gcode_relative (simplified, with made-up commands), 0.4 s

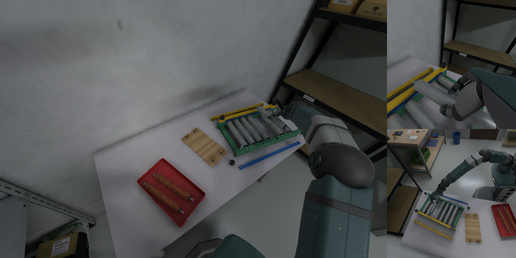R 735 392 146, 1 51 -86, 99 -15 -7, 15, tips 15 26 124, 16 67 126, 6 45 63. Base. Head 48 49. Camera -7 231 742, 44 49 -75, 74 -67 0

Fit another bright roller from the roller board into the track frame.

G91 G1 X6.9 Y-4.0 Z-27.7 A-0.2 B0.2 C-0.6 S0.1
